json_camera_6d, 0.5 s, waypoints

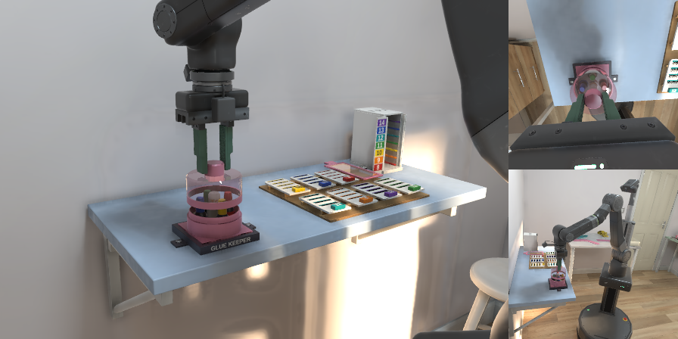R -67 -9 778, -1 96 27, 83 -15 54, 33. Camera 333, 1 -96 -27
{"arm": {"position": [-0.067, -0.009, 0.778], "rotation": [-0.558, -0.227, 0.799, 0.830, -0.146, 0.538], "gripper": 0.033}}

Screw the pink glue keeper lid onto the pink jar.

{"arm": {"position": [-0.068, -0.003, 0.781], "rotation": [-0.556, -0.215, 0.803, 0.831, -0.148, 0.537], "gripper": 0.001}}
